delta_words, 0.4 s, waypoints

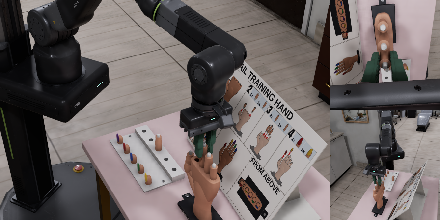R 94 800 921, -1 100 0, -88 -1 -47, 17. Camera 1018, 0 60 80, 100 0 0

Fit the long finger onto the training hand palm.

R down 2 away 1 tipaway 0 open 20
